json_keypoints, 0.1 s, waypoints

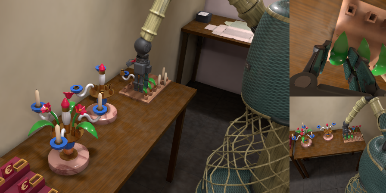R 679 -147 69, -4 2 -100, -47 -88 0, 41. Base. Camera 726 1263 885, -4 -85 -53, -100 0 8
{"arm": {"points": [682.9, -149.8, 188.6, 692.9, -120.0, 68.8, 664.2, -174.1, 68.6]}, "base": [0.0, 0.0, 0.000]}

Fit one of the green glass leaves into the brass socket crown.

{"arm": {"points": [682.4, -151.0, 183.9, 693.0, -119.8, 64.4, 663.2, -175.0, 63.8]}, "base": [0.1, 0.0, -0.001]}
